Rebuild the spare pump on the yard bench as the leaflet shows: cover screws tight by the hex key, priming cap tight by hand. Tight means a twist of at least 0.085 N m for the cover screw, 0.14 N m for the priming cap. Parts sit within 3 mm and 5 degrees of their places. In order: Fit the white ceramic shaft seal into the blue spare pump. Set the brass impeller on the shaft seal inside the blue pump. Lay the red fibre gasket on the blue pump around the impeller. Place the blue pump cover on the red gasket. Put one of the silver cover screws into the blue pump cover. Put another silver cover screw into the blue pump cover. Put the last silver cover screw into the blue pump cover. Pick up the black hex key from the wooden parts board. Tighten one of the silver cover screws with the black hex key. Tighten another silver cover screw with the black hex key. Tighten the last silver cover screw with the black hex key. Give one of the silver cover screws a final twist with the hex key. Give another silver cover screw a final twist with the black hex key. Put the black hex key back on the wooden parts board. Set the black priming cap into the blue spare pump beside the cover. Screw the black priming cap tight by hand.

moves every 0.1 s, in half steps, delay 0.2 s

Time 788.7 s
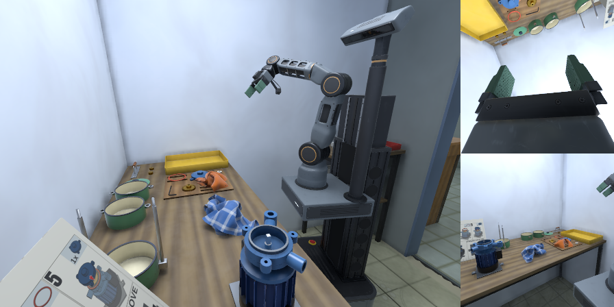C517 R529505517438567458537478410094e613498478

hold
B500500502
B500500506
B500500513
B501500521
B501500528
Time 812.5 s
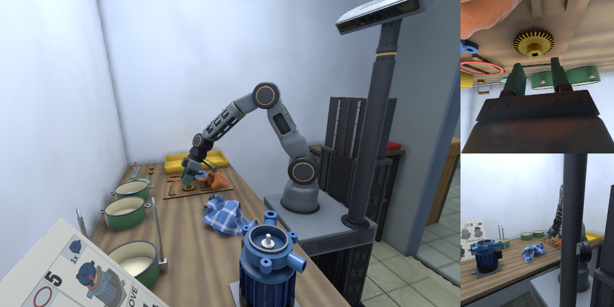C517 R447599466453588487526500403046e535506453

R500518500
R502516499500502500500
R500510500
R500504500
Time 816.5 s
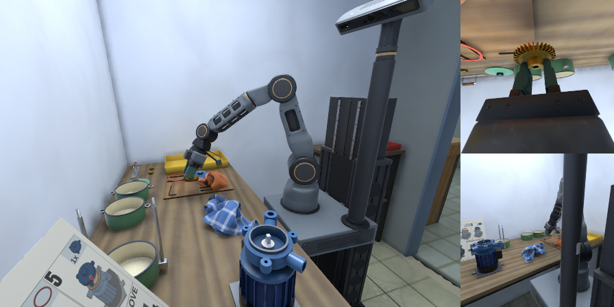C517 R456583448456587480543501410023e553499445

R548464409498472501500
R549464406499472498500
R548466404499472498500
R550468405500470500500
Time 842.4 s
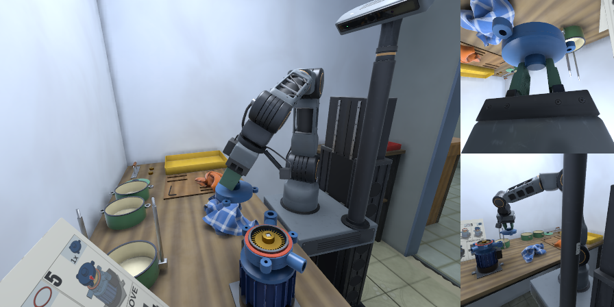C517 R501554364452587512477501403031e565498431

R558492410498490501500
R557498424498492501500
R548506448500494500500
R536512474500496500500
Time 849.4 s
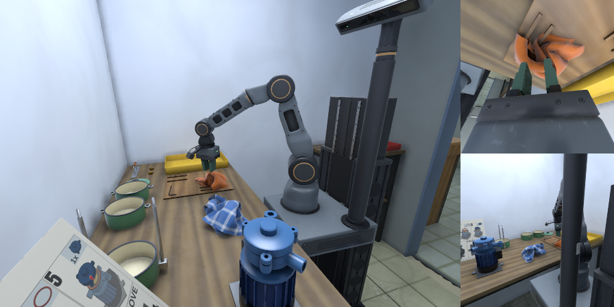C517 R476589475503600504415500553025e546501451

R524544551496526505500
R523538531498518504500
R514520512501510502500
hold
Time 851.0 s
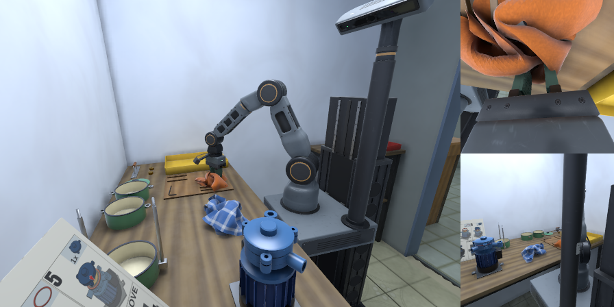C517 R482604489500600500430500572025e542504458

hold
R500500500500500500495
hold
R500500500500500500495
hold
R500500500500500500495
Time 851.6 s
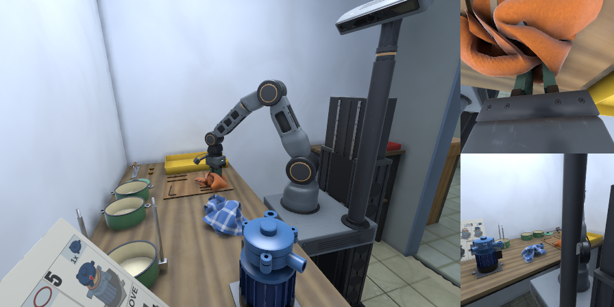C517 R482604489500600500430500572016e542504458

hold
R500500500500500500497
hold
R500496500
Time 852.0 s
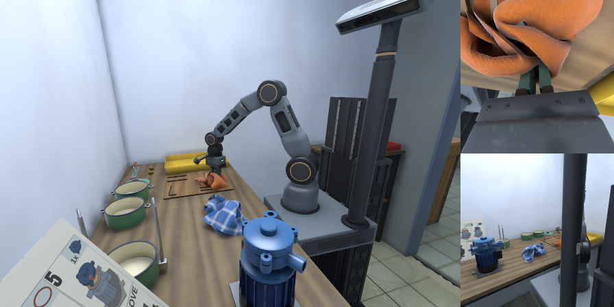C517 R482604489500600500430500572010e542504458

R500480500500500500497
R499464498
R491458489500504500500
R481458476500512500500
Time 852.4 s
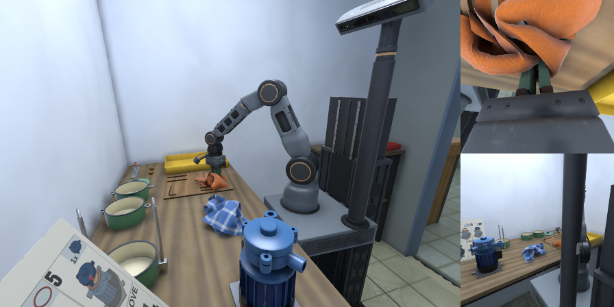C517 R482601489500600500430500572009e543503457

R477454453500520500500
R479450429499524498500
R484452411499528498500
R491456403500530500500
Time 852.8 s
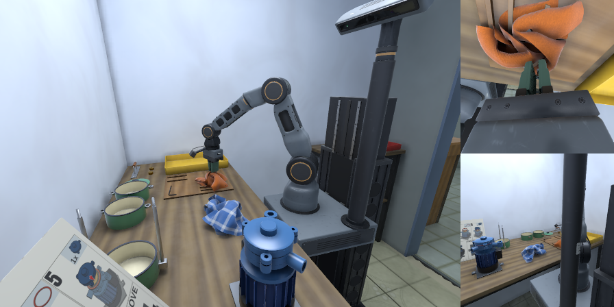C517 R478592482500600500438500579009e546501452

R500458398500530500500
R503462396500530500500
R506466396500530500500
R507468395499530498500
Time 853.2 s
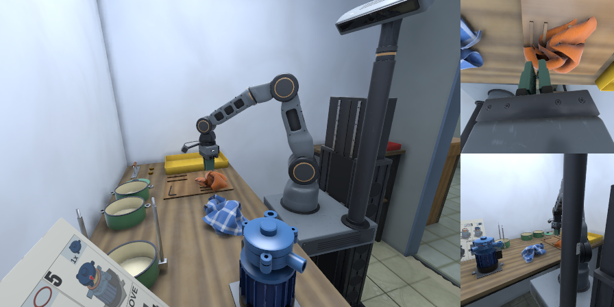C517 R476582461500600501457499590009e553499445

R509468394497530499500
R511470393498530501500
R514472394500530500500
R514474394500532500500
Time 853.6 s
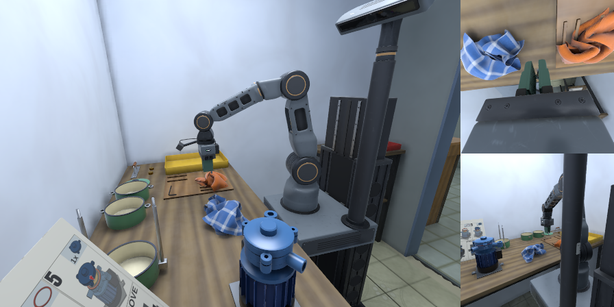C517 R478575438500600500478500598009e558498441

R515474393497532499500
R518476394497530499500
R518476394500530500500
R520478393500530500500
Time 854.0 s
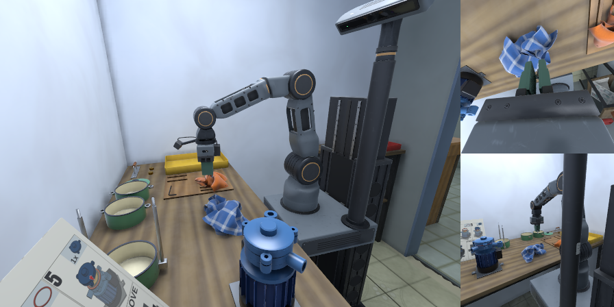C517 R481569416500600500501500600009e559498438

R522478392497530499500
R524480395497530499500
R524482395500530500500
R527482393500530500500
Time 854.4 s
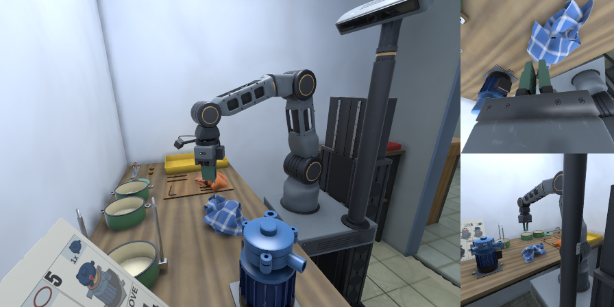C517 R485564393500600500524500597009e556498433

R528484395498530501500
R533484394497532499500
R535488395499530498500
R537490399500530500500
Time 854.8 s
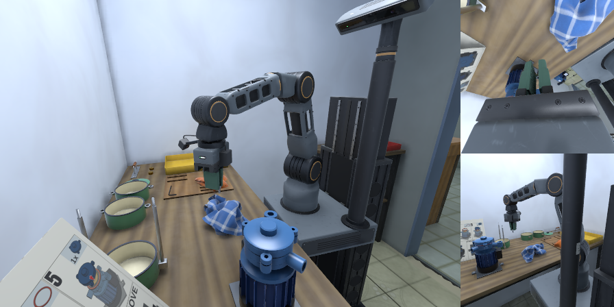C517 R491560370499600500545500589009e553501425

R543494409500528500500
R546500426498524501500
R542508454498518501500
R534514480499512498500
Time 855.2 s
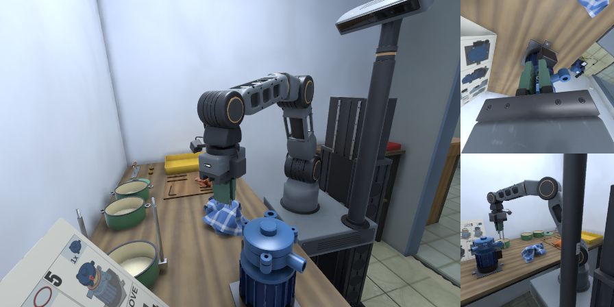C517 R499558350500600501563500577009e551504415

R520512495499506498500
hold
hold
hold
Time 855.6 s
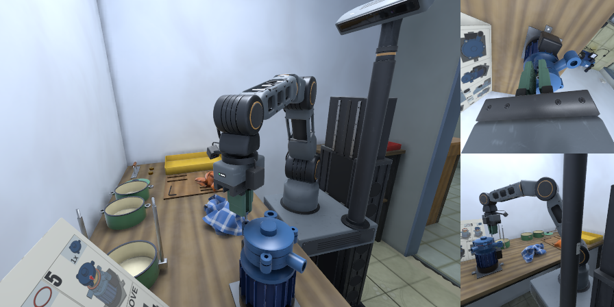C517 R505560345500600500569500572009e553504414

hold
R500504500
R500510500500502500500
R500514500
R500514500500500500500
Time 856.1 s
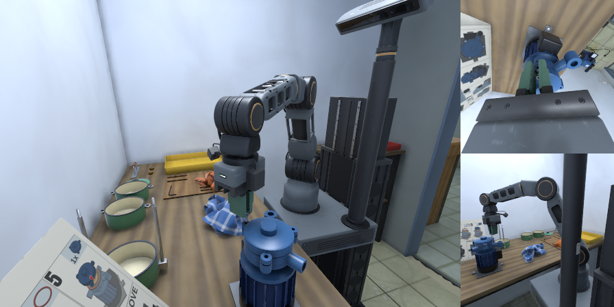C517 R505561345500600500569500572009e553504414

R500516500
R500514500
R500508500
hold
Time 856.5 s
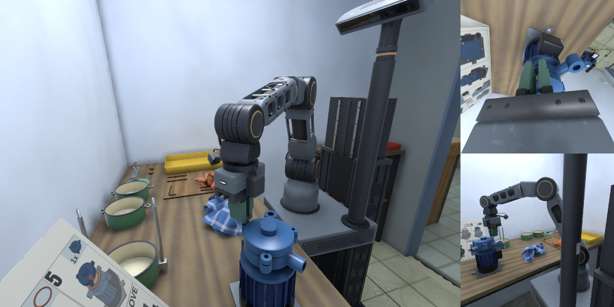C517 R505564345500600500569500572009e552504414

hold
R499500498500500500507
hold
hold
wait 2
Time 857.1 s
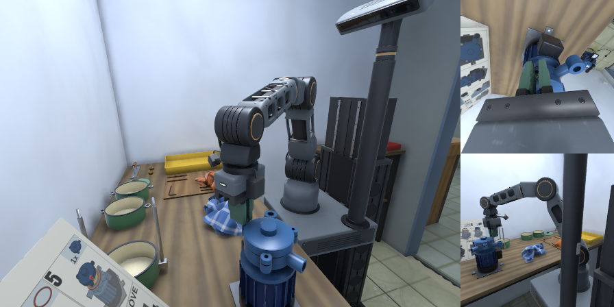C517 R505565345500600500569500572014e552504414

hold
R497498502
R487486505500496500500
R472476512500490500500
R458482539500482500500
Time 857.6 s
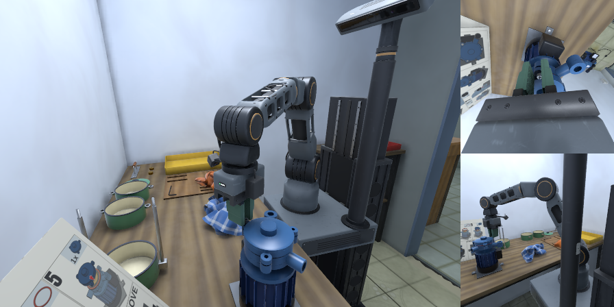C517 R504564345500600500568500573016e552504414

R452496568500474500508
R455504592500470500500
R460508601500468500500
R465514602500468500500
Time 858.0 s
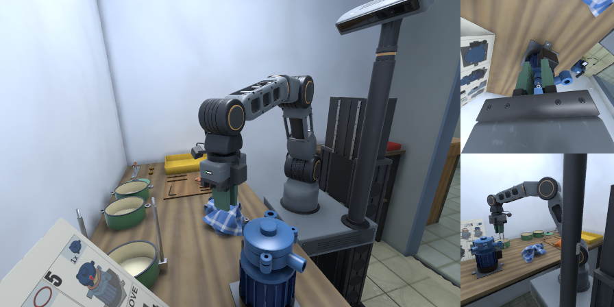C517 R495562359500600500555500584017e551502420

R467516606500466500500
R472518605500466500500
R475518606501468502500
R477520607501468502500
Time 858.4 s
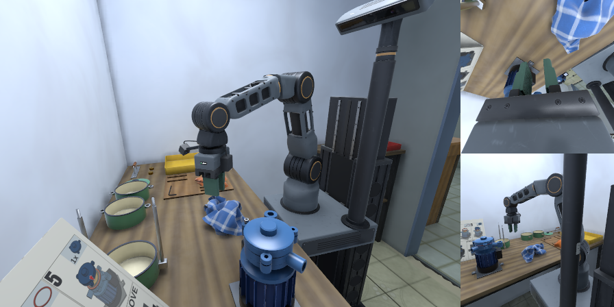C517 R488565381500600499532501595024e555499430

R478522608500468500500
R478522608502468499500
R480524607503466501500
R482526606501466502500
